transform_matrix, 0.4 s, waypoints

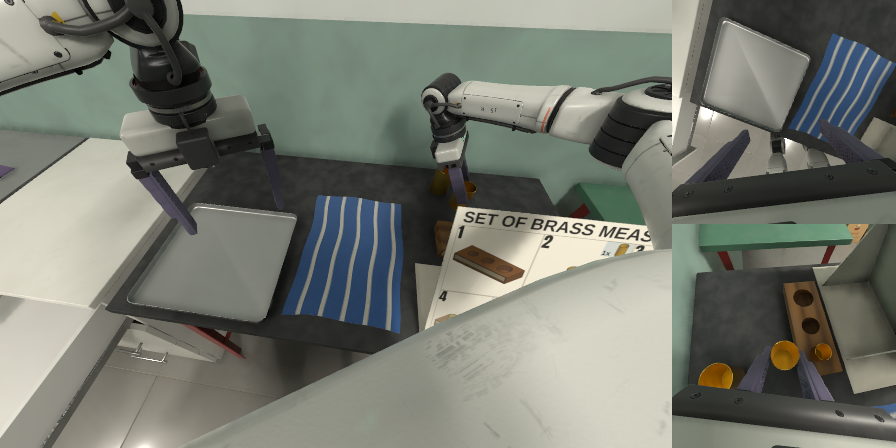R 437 -511 109, -37 -35 -86, -67 74 -1, 45. L 440 24 259, 0 0 -100, 0 -100 0, 128. Base. Camera 140 -28 557, 57 -23 -79, -38 -93 0
right matrix: -0.638 -0.674 -0.373 0.437 -0.576 0.739 -0.349 -0.511 0.510 -0.008 -0.860 0.109; gripper: 0.045
left matrix: 1.000 0.000 -0.001 0.440 0.000 -1.000 -0.001 0.024 -0.001 0.001 -1.000 0.259; gripper: 0.128
base: 0.000 0.000 0.000

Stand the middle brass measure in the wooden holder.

right matrix: -0.740 -0.508 -0.441 0.328 -0.436 0.861 -0.262 -0.531 0.513 -0.002 -0.859 0.112; gripper: 0.031
left matrix: 1.000 0.000 0.000 0.440 0.000 -1.000 0.000 0.023 0.000 0.000 -1.000 0.260
